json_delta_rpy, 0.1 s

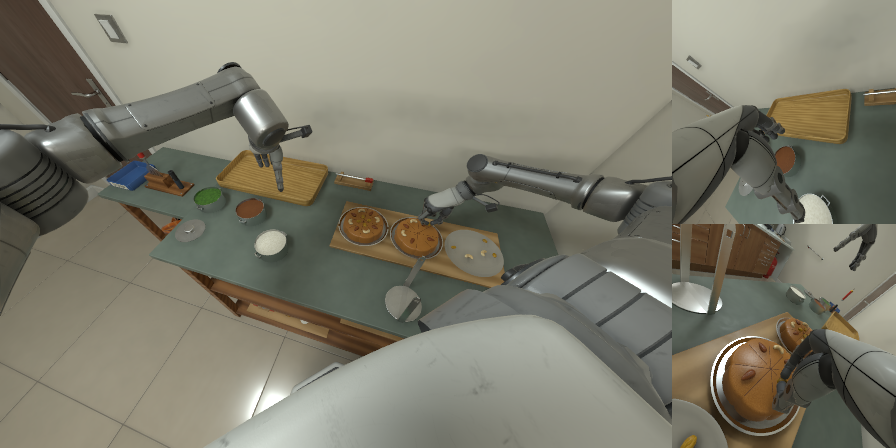R 418 -563 879, 2 4 -100, 46 89 4, 0, tips 18 41 122, 19 62 123, 7 49 68, -11 46 60. L 663 -121 1090, 0 0 -100, -100 0 0, 104, tips 9 10 133, 25 -112 135, 7 -113 135, -11 -113 131. Base. Camera 123 -39 1503, 56 -29 -78, -46 -89 0

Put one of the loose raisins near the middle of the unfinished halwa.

{"right": {"position": {"x": 4.0, "y": 7.2, "z": -6.6}, "rotation": {"roll": 0.1, "pitch": -0.1, "yaw": -1.0}}}
